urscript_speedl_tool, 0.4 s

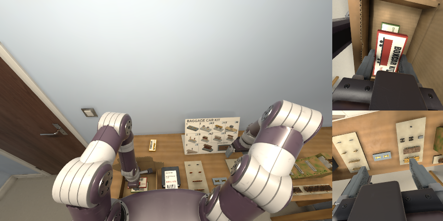R 410 661 322, 0 100 0, 100 0 6, 94. L -173 802 212, 0 100 1, -4 -1 100, 54. Base. Camera 917, 0 69 72, 100 0 0

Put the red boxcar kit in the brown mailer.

speedl(in_tool([0.000, 0.000, 0.000, 0.00, 0.00, 0.00]), a=5) # right
rq_move(0) # right
speedl(in_tool([0.001, 0.000, 0.136, -0.01, -0.02, 0.00]), a=5) # left
rq_move(136) # left
set_base([0.000, 0.000, 0.000])
